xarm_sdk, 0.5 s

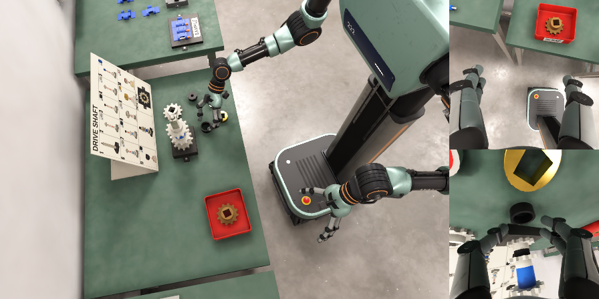R 531 -225 42, 48 37 -79, -45 88 14, 53, tips 0 -35 145, 12 35 146, -12 34 146. L 330 280 203, 50 0 -87, 0 -100 0, 126, tips 0 75 145, 12 -74 147, -12 -74 147. Base. Camera 578 391 1155, -7 -39 -92, -94 32 -7
right.set_servo_cartesian([530.5, -224.7, 41.8, 169.7, 36.2, -159.4])
right.set_gripper_position(354)
right.move_thumb(0.0, -35.1, 145.4)
right.move_index(11.5, 34.9, 146.4)
right.move_middle(-11.5, 34.3, 146.5)
left.set_servo_cartesian([330.3, 279.9, 203.0, 180.0, -29.9, -0.1])
left.set_gripper_position(850)
left.move_thumb(0.0, 75.1, 145.4)
left.move_index(11.5, -74.1, 146.5)
left.move_middle(-11.5, -74.1, 146.5)
base.move(0.0, 0.0, 0.0)

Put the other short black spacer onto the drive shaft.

right.set_servo_cartesian([536.0, -221.4, 23.7, 170.0, 35.7, -158.7])
right.set_gripper_position(162)
right.move_thumb(0.0, -25.3, 145.5)
right.move_index(11.5, 26.3, 146.5)
right.move_middle(-11.5, 25.2, 146.6)
left.set_servo_cartesian([330.2, 280.0, 202.9, 179.9, -29.9, -0.1])
